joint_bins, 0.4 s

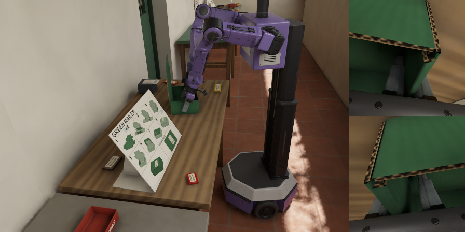R joints 113 7 21 106 -114 -30 128, 499 -145 27, 37 -1 -93, 2 100 0, 36. L joints 112 3 27 102 -104 -34 121, 507 95 34, 38 0 -93, 1 100 0, 15. Torso joints 818. Base. Camera 516 1535 781, 3 -88 -48, -100 1 -8

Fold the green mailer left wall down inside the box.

128 127 128 127 129 129 126 99 121 124 125 118 132 129 120 29 128 128 128 128
